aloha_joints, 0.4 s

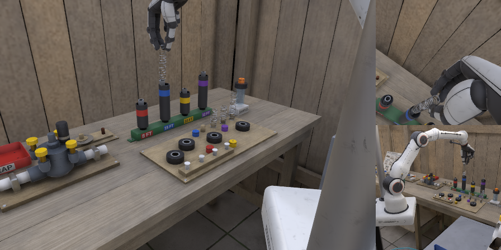R joints -35 32 64 -1 56 -38, 648 486 1094, 1 1 -100, 62 79 1, 16, tips 21 48 176, 34 87 178, 9 83 177, -15 61 79, -31 59 73. Torso joints 489. Base. Camera -270 280 1218, 90 12 -41, 13 -99 1
[-0.611, 0.561, 1.113, -0.024, 0.985, -0.660, 0.11, 0.021, 0.048, 0.176, 0.034, 0.087, 0.178, 0.009, 0.083, 0.177, -0.015, 0.061, 0.079, -0.031, 0.059, 0.073, 0.489, 0.000, 0.000, 0.000]

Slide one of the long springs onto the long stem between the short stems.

[-0.612, 0.563, 1.107, -0.028, 0.992, -0.660, 0.01, 0.022, 0.057, 0.174, 0.032, 0.081, 0.176, 0.008, 0.079, 0.176, -0.015, 0.061, 0.079, -0.030, 0.059, 0.073, 0.488, 0.000, 0.000, 0.000]
